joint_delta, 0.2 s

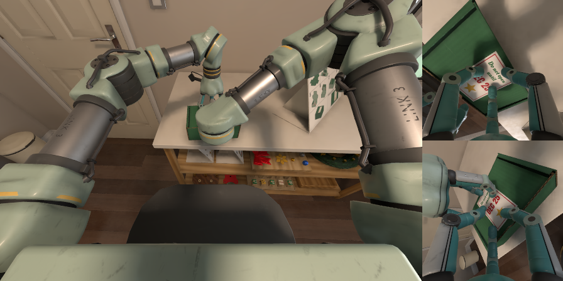R joints 114 7 -118 128 -163 101 98, 506 -5 121, 79 2 -62, -62 -1 -79, 33, tips 0 -24 147, 21 13 147, -22 12 146. L joints 95 5 -90 63 -123 112 21, 586 -3 95, 2 0 -100, 100 0 2, 37, tips 0 26 147, 23 -13 147, -23 -14 147. Torso joints 278. Base. Head 0 52. Camera 100 0 487, 62 0 -79, 0 -100 0

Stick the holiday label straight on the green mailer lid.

R487507461466486434513499t500500500i500500500m500500500 L495499498494500498497508t500506502i503497501m499500500 B500500500 E500500
